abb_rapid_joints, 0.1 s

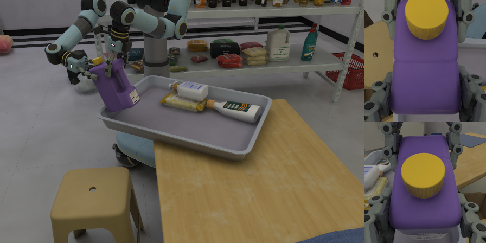R joints 33 -12 39 67 -87 -109, 466 106 830, -20 96 -22, 98 20 0, 73. L joints 17 -3 101 14 -112 106, 455 163 851, 4 -27 -96, -99 -17 0, 72. Torso joints 483. Camera 1231 1006 1311, -70 -48 -52, -56 83 0
T_ROB_R: MoveAbsJ [32.7,-12.1,38.7,66.6,-87.3,-109.0], vmax, fine, tool0;
T_ROB_R: g_MoveTo 72.9;
T_ROB_L: MoveAbsJ [16.6,-2.9,100.6,14.1,-112.3,106.3], vmax, fine, tool0;
T_ROB_L: g_MoveTo 72.3;
Set_torso [482.6];

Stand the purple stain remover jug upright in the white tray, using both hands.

T_ROB_R: MoveAbsJ [31.7,-12.1,33.5,67.7,-87.8,-115.3], vmax, fine, tool0;
T_ROB_R: g_MoveTo 63.6;
T_ROB_L: MoveAbsJ [11.1,-4.7,104.1,9.6,-111.2,106.0], vmax, fine, tool0;
T_ROB_L: g_MoveTo 62.6;
